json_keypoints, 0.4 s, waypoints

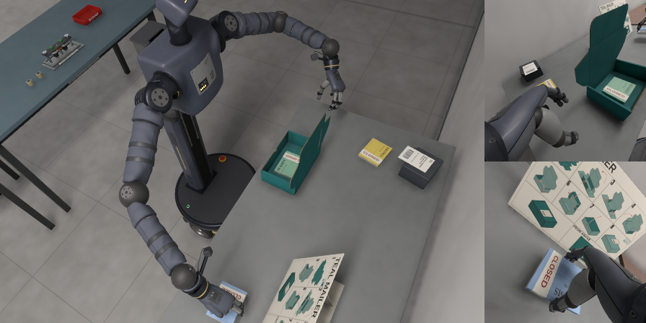R 561 -620 67, 0 0 -100, 100 7 0, 88, tips 14 -5 124, 24 98 125, 6 99 125, -10 43 56, -22 42 51. L 519 271 154, -19 -38 -91, -90 44 0, 62, tips 15 -9 124, 24 -86 125, 6 -86 125, -10 -40 66, -21 -39 59. Base. Camera 837 -760 1255, -36 45 -82, 86 51 -10
{"right": {"points": [561.0, -620.4, 187.0, 506.8, -623.9, 67.0, 615.0, -616.6, 67.0], "thumb": [14.2, -5.1, 124.4], "index": [23.7, 98.0, 125.3], "middle": [6.3, 98.6, 125.4], "ring": [-10.0, 43.3, 55.7], "little": [-21.8, 41.6, 51.3]}, "left": {"points": [541.5, 316.8, 262.6, 482.2, 289.0, 154.0, 556.0, 253.2, 153.8], "thumb": [15.0, -8.7, 124.3], "index": [24.0, -85.6, 125.4], "middle": [6.0, -85.8, 125.0], "ring": [-9.6, -40.0, 65.8], "little": [-21.2, -39.0, 59.2]}, "base": [0.0, 0.0, 0.000]}

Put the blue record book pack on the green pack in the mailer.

{"right": {"points": [522.5, -492.8, 218.0, 475.3, -494.6, 98.1, 569.0, -489.9, 97.9], "thumb": [15.1, 19.5, 126.2], "index": [22.7, 84.2, 127.1], "middle": [6.2, 87.7, 125.6], "ring": [-10.3, 42.7, 55.6], "little": [-21.1, 40.7, 52.0]}, "left": {"points": [541.5, 317.1, 262.4, 482.2, 289.3, 153.8, 556.0, 253.4, 153.7], "thumb": [15.2, -8.4, 124.3], "index": [24.0, -85.8, 125.4], "middle": [6.0, -86.4, 125.0], "ring": [-9.7, -40.1, 65.8], "little": [-21.0, -39.3, 58.9]}}
